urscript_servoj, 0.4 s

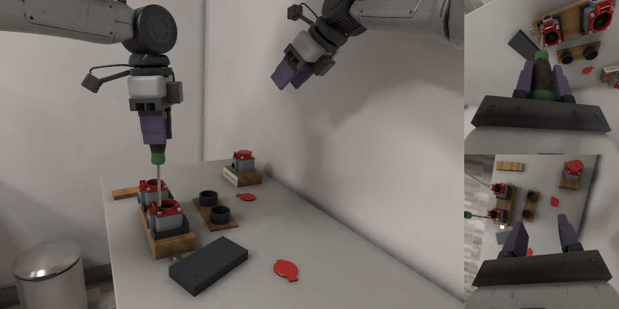R joints -19 37 -16 132 50 -62 -34, 293 -176 346, 29 60 -74, 91 -42 1, 50. L joints -45 -6 -35 123 -25 -83 130, 85 17 244, 1 -6 -100, 96 27 0, 29. Torso joints 691. Base. Camera -353 -271 372, 91 30 -30, 33 -94 4
servoj([-0.3359, 0.6525, -0.2758, 2.3029, 0.8676, -1.0899, -0.5925]) # right
rq_move(120) # right
servoj([-0.7855, -0.1064, -0.6059, 2.1392, -0.4327, -1.4552, 2.2748]) # left
rq_move(177) # left
set_torso([0.691])
set_base([0.000, 0.000, 0.0000])

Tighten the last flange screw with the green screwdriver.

servoj([-0.5447, 0.1305, -0.8367, 2.1311, -0.2447, -1.6499, 1.6807]) # left
rq_move(255) # left
